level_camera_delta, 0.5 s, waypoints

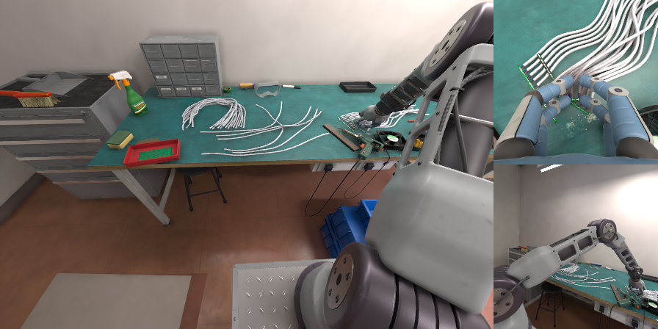R 606 485 720, 23 79 57, 93 0 -37, 6, tips 18 -10 147, 18 12 146, -18 13 147, -18 -17 147. Base. Camera 1272, 0 75 66, 100 0 0

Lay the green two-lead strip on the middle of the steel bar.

R500500500500500500494t500502499i500498498m500493497r500507498 B500500500
